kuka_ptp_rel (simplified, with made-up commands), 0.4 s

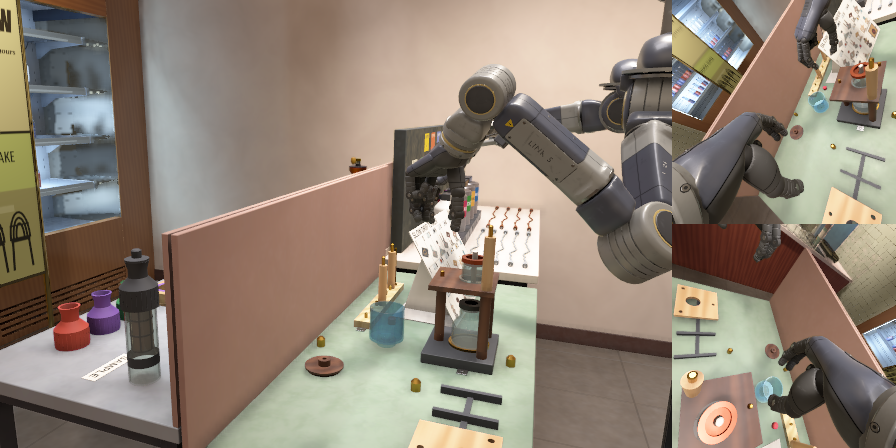R joints 15 81 -87 94 62 -61 33, 462 90 335, -1 0 -100, 64 77 0, 47, tips 15 16 125, 23 78 126, 6 78 125, -10 40 66, -21 39 60. L joints 78 55 -48 100 79 -101 -34, 419 368 383, 0 0 -100, -77 64 0, 72, tips 16 -3 124, 24 -90 126, 7 -90 125, -10 -40 66, -21 -39 59. Torso joints 670. Base. Camera 263 1254 559, 35 -91 -21, -93 -36 1

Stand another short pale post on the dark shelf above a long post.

R: PTP_REL {A1 4.46, A2 -3.58, A3 -1.10, A4 -12.43, A5 5.53, A6 7.60, A7 -16.73}
R: GRIP(47.5)
L: PTP_REL {A1 -0.09, A2 0.17, A3 0.09, A4 0.00, A5 0.10, A6 -0.06, A7 0.16}
L: GRIP(71.7)
SET_torso({t1 -1.1})
